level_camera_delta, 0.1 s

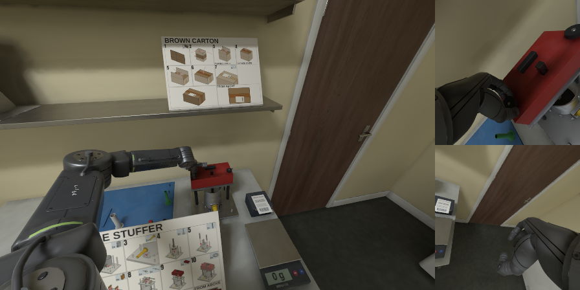R 453 277 156, 0 100 0, 50 0 87, 17, tips 14 19 90, 14 60 91, 5 37 63, -9 34 55, -18 33 50. L -121 531 578, -1 100 -2, 2 -2 -100, 22, tips 15 -22 104, 19 -56 105, 5 -57 104, -8 -34 54, -18 -33 49. Base. Head 30 31. Camera 786, 0 52 85, 100 0 0

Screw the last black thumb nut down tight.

R500500500500500500499t500500500i500500500m500500500r500500501l500500500 L499498501501565498484t499484494i500506498m500507498r500500498l500500499 B500500500 E499500
